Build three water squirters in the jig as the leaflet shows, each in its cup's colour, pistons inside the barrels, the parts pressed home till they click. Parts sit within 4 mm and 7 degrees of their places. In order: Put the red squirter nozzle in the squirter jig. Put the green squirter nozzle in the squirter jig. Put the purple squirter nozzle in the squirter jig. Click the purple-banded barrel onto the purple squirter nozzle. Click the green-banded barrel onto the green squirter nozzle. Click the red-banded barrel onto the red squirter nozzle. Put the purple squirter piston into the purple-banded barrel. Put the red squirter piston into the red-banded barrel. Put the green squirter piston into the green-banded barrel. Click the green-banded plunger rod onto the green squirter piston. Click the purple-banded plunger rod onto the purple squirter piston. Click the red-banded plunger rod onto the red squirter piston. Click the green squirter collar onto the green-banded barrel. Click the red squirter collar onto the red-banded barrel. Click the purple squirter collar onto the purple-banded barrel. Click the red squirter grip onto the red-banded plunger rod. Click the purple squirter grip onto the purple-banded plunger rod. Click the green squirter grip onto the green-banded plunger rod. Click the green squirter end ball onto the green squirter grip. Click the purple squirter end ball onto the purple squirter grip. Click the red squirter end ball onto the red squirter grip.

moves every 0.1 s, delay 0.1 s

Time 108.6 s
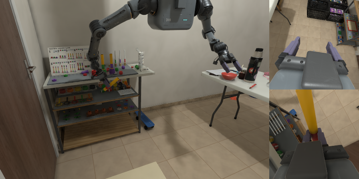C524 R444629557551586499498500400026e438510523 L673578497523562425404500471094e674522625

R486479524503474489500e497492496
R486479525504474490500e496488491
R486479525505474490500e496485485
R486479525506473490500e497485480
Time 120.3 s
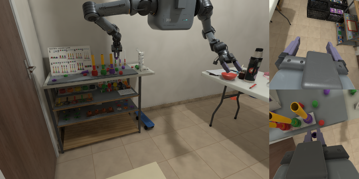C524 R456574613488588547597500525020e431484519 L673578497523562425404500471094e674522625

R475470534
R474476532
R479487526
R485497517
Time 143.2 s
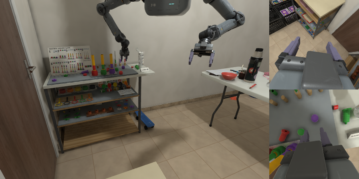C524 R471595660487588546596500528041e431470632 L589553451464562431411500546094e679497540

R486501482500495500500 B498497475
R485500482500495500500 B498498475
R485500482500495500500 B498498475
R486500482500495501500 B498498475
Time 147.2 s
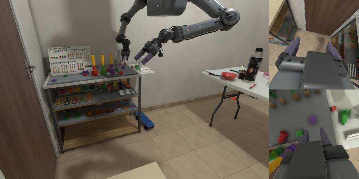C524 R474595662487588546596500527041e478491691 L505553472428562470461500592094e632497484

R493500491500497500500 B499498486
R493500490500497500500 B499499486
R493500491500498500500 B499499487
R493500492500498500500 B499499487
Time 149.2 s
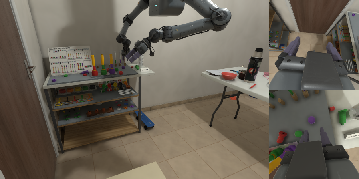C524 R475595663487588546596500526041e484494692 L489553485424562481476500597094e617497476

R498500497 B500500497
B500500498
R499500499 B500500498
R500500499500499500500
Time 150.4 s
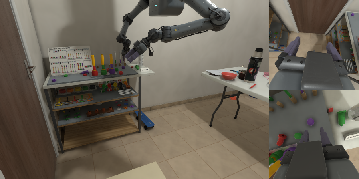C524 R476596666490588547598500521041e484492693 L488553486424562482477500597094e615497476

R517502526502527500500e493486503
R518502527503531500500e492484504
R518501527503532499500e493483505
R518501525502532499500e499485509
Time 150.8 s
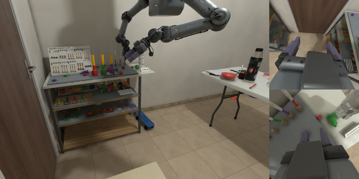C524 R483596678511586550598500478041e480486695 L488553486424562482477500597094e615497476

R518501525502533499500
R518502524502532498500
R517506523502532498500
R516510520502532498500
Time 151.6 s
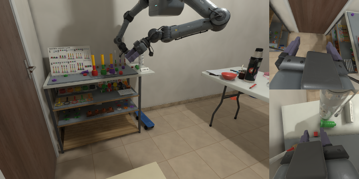C524 R496606695554581522538500407041e487484702 L488553486424562482477500597094e615497476

R501520500500507500500
R500513500
R500506500
hold
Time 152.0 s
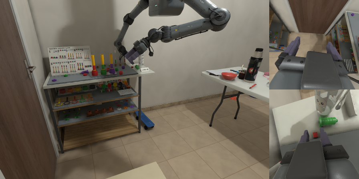C524 R496614695556581517528500404041e486491697 L488553486424562482477500597094e615497476

R500500500
hold
hold
R500500500500500500490
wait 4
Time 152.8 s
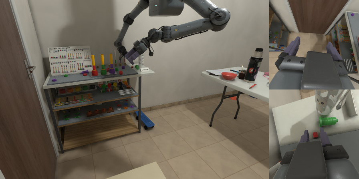C524 R496614695556581517529500404034e486491697 L488553486424562482477500597094e615497476

hold
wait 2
R500504501
R501510501500499499500
R502517500
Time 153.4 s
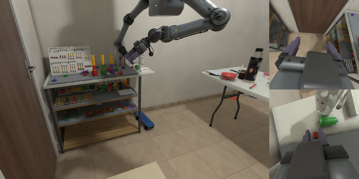C524 R496614696556581517529500404031e486492697 L488553486424562482477500597094e615497476

R501521500500499500500
R501517501
R500511500501499500470
R499506500
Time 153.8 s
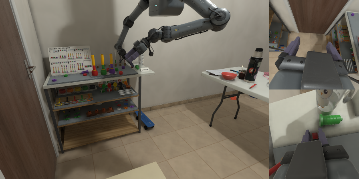C524 R497622696557581518530500405031e486498690 L488553486424562482477500597094e615497476

hold
hold
hold
hold
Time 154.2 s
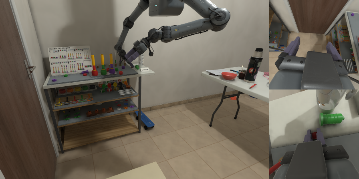C524 R497624696557580519531500405020e486500688 L488553486424562482477500597094e615497476

R500494500
R500486499500502500500
R499475496500507500500
R497467491499513500500
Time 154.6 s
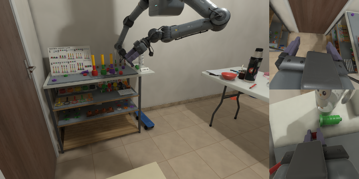C524 R497619695557580517528501404020e486497691 L488553486424562482477500597094e615497476

R493471481499519500500
R489480470500523500500
R485490457500527499500
R483497451499529499500
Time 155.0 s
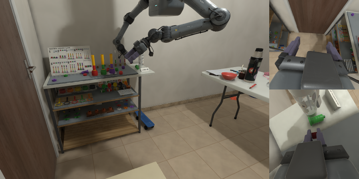C524 R493608685559581499498500400020e488489700 L488553486424562482477500597094e615497476

R481500449499530500500
R481501451500530500500
R481504454500528500500e504505498
R484509460499524500500
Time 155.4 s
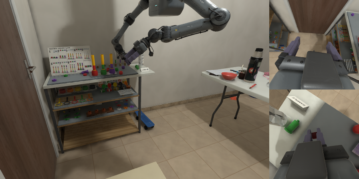C524 R486608662553580473454500411020e489492699 L488553486424562482477500597094e615497476

R489516473499516501500
R495521488500509501500
R498518496
R499512499
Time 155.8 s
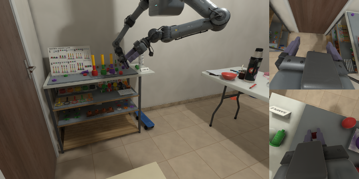C524 R482615652545580462436499423020e490497695 L488553486424562482477500597094e615497476

R500506501
R500502501
hold
R500500500
hold
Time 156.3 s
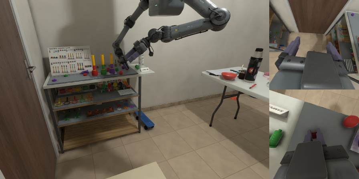C524 R482618652545581462436499423020e489499693 L488553486424562482477500597094e615497476

hold
R500503500
R500505500
R501505500501500499500
R501504500501500499520
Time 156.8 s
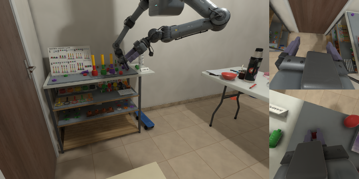C524 R482619652545581462436500423020e489500692 L488553486424562482477500597094e615497476

R500503499
R500502500
hold
hold
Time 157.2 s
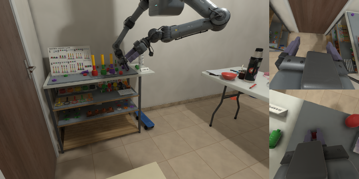C524 R482620652546581463436501423025e489501690 L488553486424562482477500597094e615497476

hold
hold
hold
hold
R500493500
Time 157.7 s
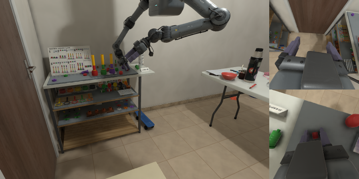C524 R482620652546581463436501423040e489501690 L488553486424562482477500597094e615497476

R500486500500500501500
R499484501502500502500
R499485501504500504500
R499488501507500508500
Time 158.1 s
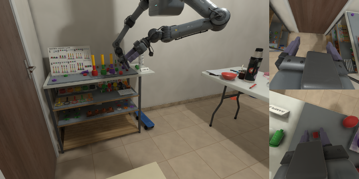C524 R482616652545581463436500423040e490497695 L488553486424562482477500597094e615497476

R498490502510500512500
R498491502511500513500
R498491501512500513500
R500492500512500514500
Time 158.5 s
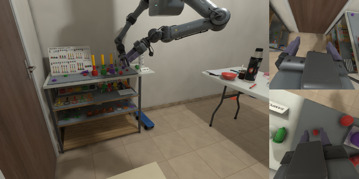C524 R481611653530592475436500423040e495490704 L488553486424562482477500597094e615497476

R501493498512500514500
R503495498512500513500
R504497497512500513500
R504499497512500514500
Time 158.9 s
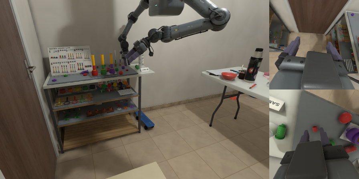C524 R482608652509599493436500423040e498487708 L488553486424562482477500597094e615497476

R503501497511500513500
R501505499509500510500
R499509500506500507500
R500511501503500504500
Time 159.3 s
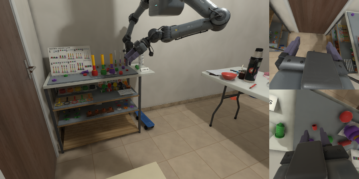C524 R483608651492599507436500423040e499490707 L488553486424562482477500597094e615497476

R500510501
R500506501
R500502500
hold
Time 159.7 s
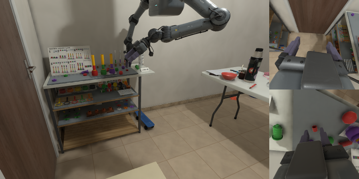C524 R483612652486599511436500423040e500493705 L488553486424562482477500597094e615497476

hold
hold
R499502500499500498500
R499504499498500497500
R499506499496499495500
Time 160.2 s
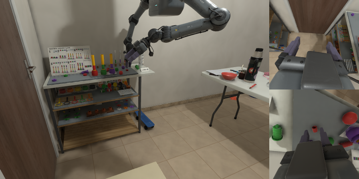C524 R482613652488599510436500423040e500493705 L488553486424562482477500597094e615497476

R500509498493499492500
R499514499494500493500
R498518499495500495500
R500517499
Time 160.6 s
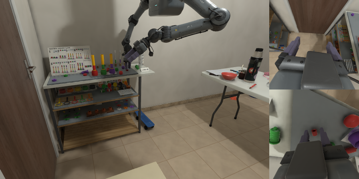C524 R482617651497600503437500423040e499494704 L488553486424562482477500597094e615497476

R500513500499500499460
R501507500
R500503500
hold
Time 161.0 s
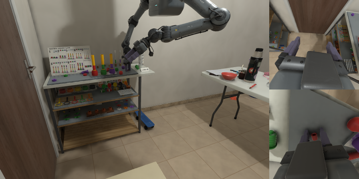C524 R482623651500600500437500423040e499497701 L488553486424562482477500597094e615497476

hold
hold
hold
R500493500
R500484500500500499500
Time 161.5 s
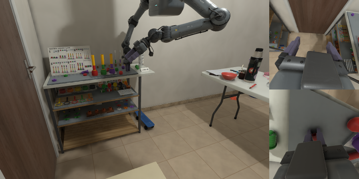C524 R482623651500600500437500423020e499497701 L488553486424562482477500597094e615497476

R497471500498502497500e496482511
R494461500496505495500e495475515
R490458500493509492500
R486460499489512490500
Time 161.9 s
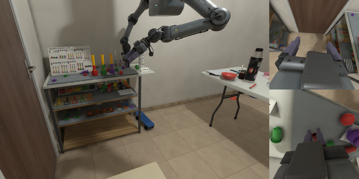C524 R481611651504600497434500425020e497490706 L488553486424562482477500597094e615497476

R480464498487513489500
R476469498487513489500
R473473497486513490500
R470476496486514491500
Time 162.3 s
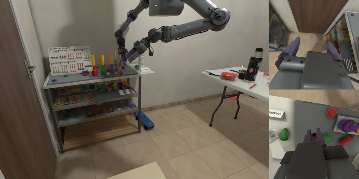C524 R473595650517596478421500439020e496481710 L488553486424562482477500597094e615497476

R468478495485513492500
R466479493485513493500
R465480493485513493500
R465480491484513494500
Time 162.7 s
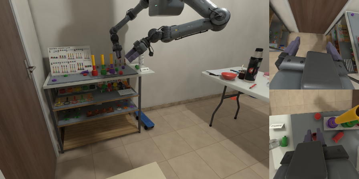C524 R459584647523586453410500457020e494479710 L488553486424562482477500597094e615497476

R466480489484513495500
R466480488484514496500
R465479487484514497500
R466479486484513498500
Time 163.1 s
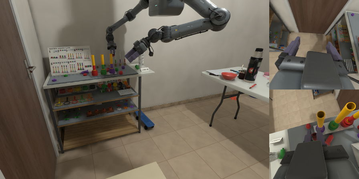C524 R443575642518569430403500476020e491482706 L488553486424562482477500597094e615497476

R466479484483513499500
R467479483483513500500
R467478482484514501500
R467478481484514501500
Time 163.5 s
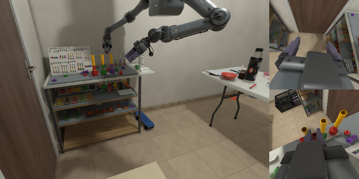C524 R428566634504549413400500496020e490487703 L488553486424562482477500597094e615497476

R468479480483513502500
R468479479483513503500
R468480478484514504500
R468483477484514504500
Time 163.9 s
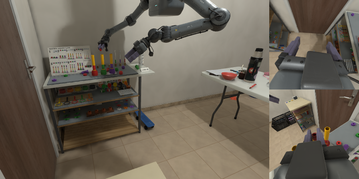C524 R414556625485525404401500516020e492495699 L488553486424562482477500597094e615497476

R469491476486512504500
R472501476490509504500
R481513483494506503500
R490522491497503502500
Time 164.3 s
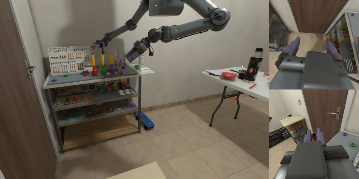C524 R401552614467504406406500533020e492506688 L488553486424562482477500597094e615497476

R497521497
R499514499500501500500
R500507500
hold
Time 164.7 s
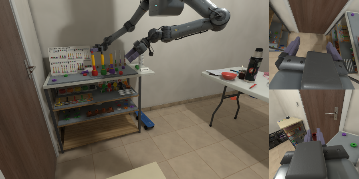C524 R398560612464500407407500536020e489509680 L488553486424562482477500597094e615497476

hold
hold
R500500500
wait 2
R499503501
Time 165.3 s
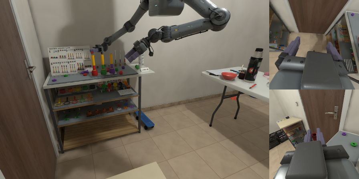C524 R399561611464501407407500536020e488509680 L488553486424562482477500597094e615497476

R499505503
R499506503
R499505503
R499503501
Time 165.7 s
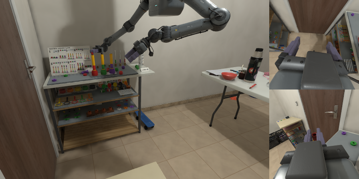C524 R398562612464501407407500536020e487508678 L488553486424562482477500597094e615497476

hold
R500500500
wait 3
R500501500
R500502500
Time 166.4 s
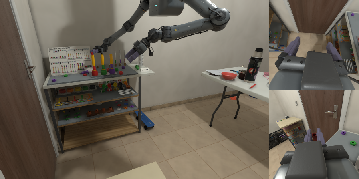C524 R398563613464501407407500536020e486508678 L488553486424562482477500597094e615497476

R501504500
R501505500
R500506500
R499506500
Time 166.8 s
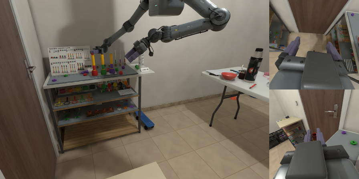C524 R398564613464501407407500536020e486508676 L488553486424562482477500597094e615497476

R499504500
hold
hold
hold
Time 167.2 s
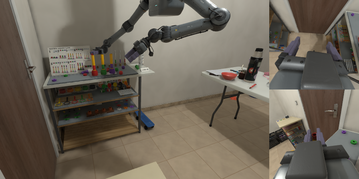C524 R398566613464501407407500536020e485508674 L488553486424562482477500597094e615497476

R500500500500500500517
hold
hold
hold
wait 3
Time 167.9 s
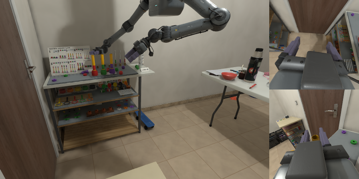C524 R398566613464501407407500536037e485508674 L488553486424562482477500597094e615497476

hold
R500494501500500500503
R500487502500501500500
R501482509502504499500
R501480517504508498500
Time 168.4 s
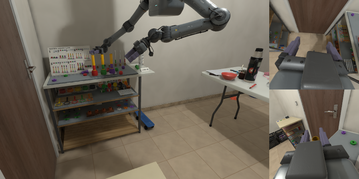C524 R398563613463501407407500537037e487509677 L488553486424562482477500597094e615497476

R500490528506514496500
R500502535508519495500e544504526
R500511537509522494500
R499514537509523493500
